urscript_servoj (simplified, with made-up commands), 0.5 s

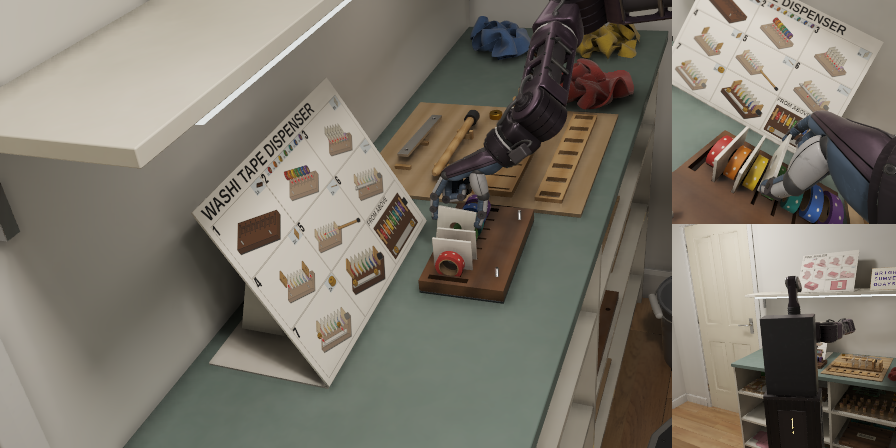R joints 84 22 -107 97 31 -65 117, 577 14 76, 20 27 -94, 96 -26 12, 38, tips 13 4 104, 13 72 105, 6 38 53, -9 35 47, -18 35 42. Torso joints 661. Base. Camera 530 1129 785, 18 -83 -53, -98 -12 -14
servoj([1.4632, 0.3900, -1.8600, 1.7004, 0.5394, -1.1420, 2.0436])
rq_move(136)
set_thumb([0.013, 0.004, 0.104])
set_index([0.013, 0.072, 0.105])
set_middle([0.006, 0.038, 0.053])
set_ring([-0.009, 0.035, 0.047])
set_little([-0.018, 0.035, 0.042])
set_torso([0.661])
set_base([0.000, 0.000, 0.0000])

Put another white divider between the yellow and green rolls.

servoj([1.4565, 0.3811, -1.8644, 1.7119, 0.5240, -1.1747, 2.0578])
rq_move(185)
set_thumb([0.014, 0.019, 0.104])
set_index([0.014, 0.056, 0.104])
set_middle([0.006, 0.037, 0.054])
set_ring([-0.009, 0.036, 0.046])
